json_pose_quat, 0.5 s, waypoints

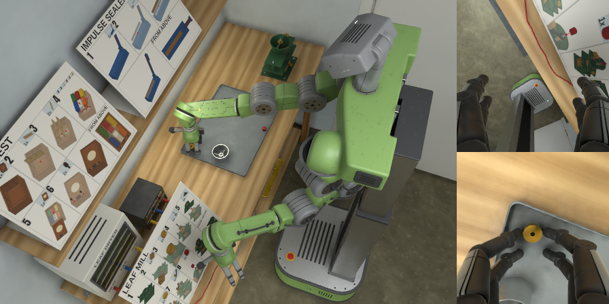R 641 -9 19, 0 0 -100, 31 -95 0, 28, tips 19 -22 147, 18 23 147, -18 23 147, -18 -23 147. L 310 452 147, 0 0 -100, 82 -58 0, 126, tips 18 74 147, 18 -74 147, -18 -74 147, -18 74 147. Base. Camera 40 807 1580, 25 -46 -85, -93 -36 -8
{"right": {"position": [0.641, -0.009, 0.019], "rotation": [0.002, 0.987, 0.158, -0.001], "gripper": 0.028, "thumb": [0.019, -0.022, 0.147], "index": [0.018, 0.023, 0.147], "middle": [-0.018, 0.023, 0.147], "ring": [-0.018, -0.023, 0.147]}, "left": {"position": [0.310, 0.452, 0.147], "rotation": [0.002, 0.888, 0.461, -0.001], "gripper": 0.126, "thumb": [0.018, 0.074, 0.147], "index": [0.018, -0.074, 0.147], "middle": [-0.018, -0.074, 0.147], "ring": [-0.018, 0.074, 0.147]}, "base": [0.000, 0.000, 0.000]}

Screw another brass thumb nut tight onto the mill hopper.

{"right": {"position": [0.641, -0.009, 0.018], "gripper": 0.024, "thumb": [0.019, -0.020, 0.147], "index": [0.018, 0.020, 0.146], "middle": [-0.018, 0.014, 0.147], "ring": [-0.018, -0.014, 0.147]}}
